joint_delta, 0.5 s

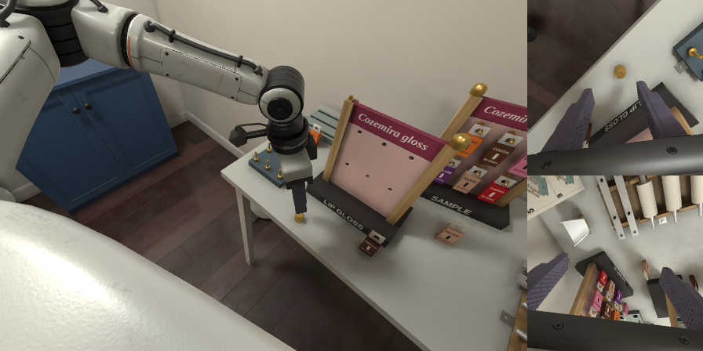R joints 105 72 -80 76 99 -97 -39, 509 -480 329, 28 19 -94, -70 71 -7, 128. L joints 104 38 -114 110 92 -62 17, 451 117 128, 12 -15 -98, 81 59 0, 60. Torso joints 391. Base. Head 28 49. Camera 139 36 557, 58 31 -75, 47 -88 0

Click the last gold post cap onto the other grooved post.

L411472476451388587595500
